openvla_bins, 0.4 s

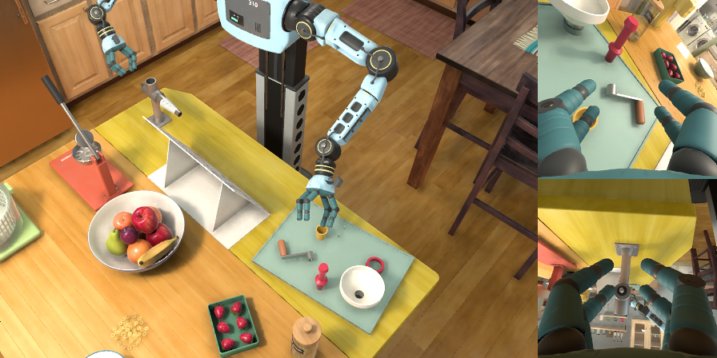R -542 -421 1914, 45 87 21, 70 -49 52, 30, tips 19 -23 131, 19 23 131, -19 23 131, -19 -23 131. L 140 122 1505, -20 97 -17, -84 -25 -48, 71, tips 18 43 131, 19 -43 131, -19 -44 131, -19 43 131. Base. Camera 1360, 1 -63 -77

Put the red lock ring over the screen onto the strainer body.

128 128 128 128 128 128 69 128 128 128 128 128 128 128 128 128 128 128 128 204 160 127 135 154 56 162 128 128 128 128 128 128 128 128 128 128 128 128 128 128 128
